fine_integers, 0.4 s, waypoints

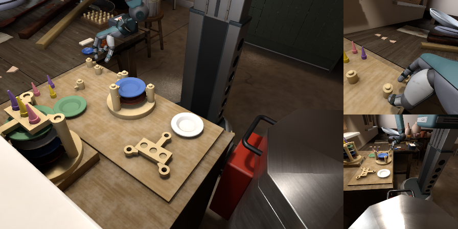R 401 -258 796, 52 12 -85, 22 -97 0, 20, tips 15 22 124, 15 72 125, 6 43 74. Camera 912 448 1294, -60 -40 -70, -60 80 5
40067,-25847,79587,-29437,-3368,-8503,2013,1512,2240,12419,1521,7176,12528,607,4329,7382

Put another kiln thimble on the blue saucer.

42685,-26126,76553,-29447,-5691,-6266,1388,1511,2640,12419,1521,6676,12528,570,4382,7365
